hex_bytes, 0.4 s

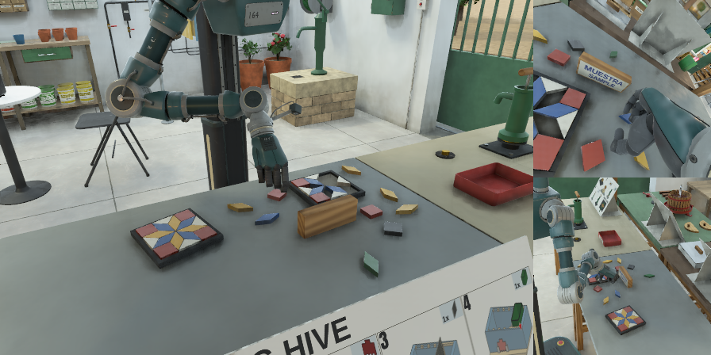R 19 453 845, 7 100 1, 27 -1 -96, 20, tips 17 22 106, 17 70 107, 6 44 73, -10 40 65, -21 39 59. Base. Camera 1312, -1 45 89, 100 3 0

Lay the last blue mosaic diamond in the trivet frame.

5DE9E897280870A940C447FA7F38087FA81D80680080081880280081B8007FF80A800800800
